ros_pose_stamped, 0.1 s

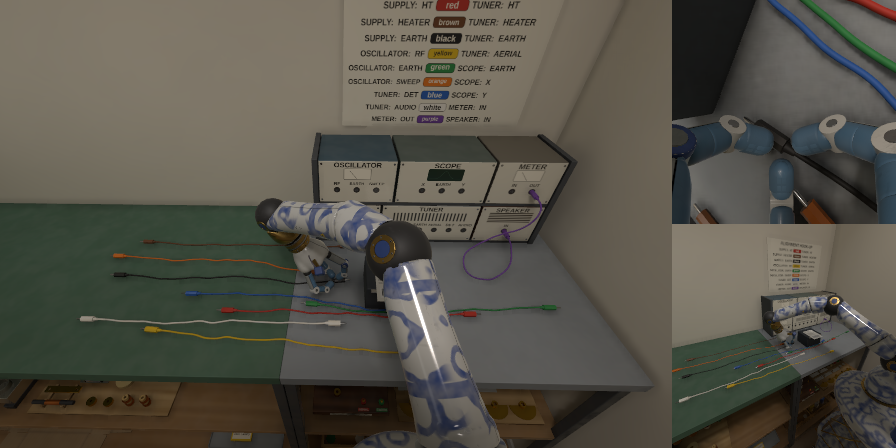R 548 165 6, -3 -56 -83, 6 83 -56, 17, tips 0 -17 132, 15 6 131, -16 7 132. Base. Head 1 39. Camera 25 153 620, 78 2 -63, 2 -100 0
pose: {position: {x: 0.5481, y: 0.1650, z: 0.0057}, orientation: {x: -0.035, y: -0.956, z: 0.291, w: 0.006}}
gripper: {position: 0.0173}
thumb: {thumb_x: 0.0000, thumb_y: -0.0169, thumb_z: 0.1325}
index: {index_x: 0.0146, index_y: 0.0063, index_z: 0.1313}
middle: {middle_x: -0.0156, middle_y: 0.0069, middle_z: 0.1324}
base: {forward: 0.0000, left: 0.0000, turn_left: 0.000}
head: {pan: 0.020, tilt: 0.680}

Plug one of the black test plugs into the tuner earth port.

pose: {position: {x: 0.5484, y: 0.1634, z: 0.0022}, orientation: {x: -0.031, y: -0.956, z: 0.292, w: 0.010}}
gripper: {position: 0.0103}
thumb: {thumb_x: 0.0000, thumb_y: -0.0119, thumb_z: 0.1325}
index: {index_x: 0.0106, index_y: 0.0063, index_z: 0.1323}
middle: {middle_x: -0.0106, middle_y: 0.0060, middle_z: 0.1324}
head: {pan: 0.020, tilt: 0.682}
